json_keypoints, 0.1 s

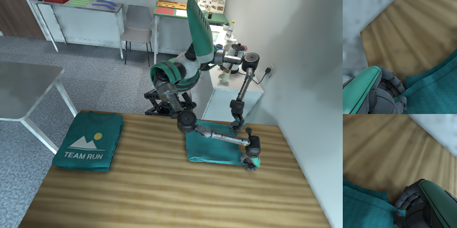R 678 -142 17, -22 -17 -96, 76 59 -27, 9, tips 16 40 120, 21 61 123, 4 68 124, -12 68 122, -27 69 109. L 518 17 17, -17 -16 -97, -71 -66 24, 10, tips 17 -40 120, 21 -62 123, 4 -68 124, -12 -69 122, -28 -71 110. Base. Camera 574 -747 829, -39 52 -76, 71 69 10
{"right": {"points": [703.9, -121.8, 132.7, 666.9, -150.5, 21.3, 689.3, -133.3, 13.3], "thumb": [16.2, 39.8, 120.2], "index": [20.9, 60.8, 122.7], "middle": [3.8, 67.6, 123.7], "ring": [-12.4, 67.6, 121.5], "little": [-27.1, 69.4, 109.3]}, "left": {"points": [539.0, 37.0, 134.0, 507.5, 7.3, 21.1, 528.9, 27.2, 13.9], "thumb": [16.7, -40.2, 119.5], "index": [20.9, -62.5, 123.5], "middle": [3.9, -68.0, 123.8], "ring": [-12.0, -68.6, 121.6], "little": [-27.9, -70.8, 109.6]}, "base": [0.0, 0.0, 0.000]}

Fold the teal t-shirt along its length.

{"right": {"points": [704.8, -120.7, 131.6, 669.2, -148.8, 20.0, 684.4, -137.2, 14.1], "thumb": [17.2, 49.9, 116.7], "index": [20.4, 53.8, 121.0], "middle": [3.8, 61.2, 123.2], "ring": [-12.4, 62.0, 121.5], "little": [-27.1, 64.3, 109.3]}, "left": {"points": [540.4, 38.3, 132.9, 510.3, 9.6, 19.9, 524.5, 22.7, 14.6], "thumb": [18.2, -56.4, 113.5], "index": [19.9, -52.3, 120.3], "middle": [3.9, -59.9, 122.3], "ring": [-12.0, -63.1, 121.7], "little": [-27.9, -65.7, 109.6]}}
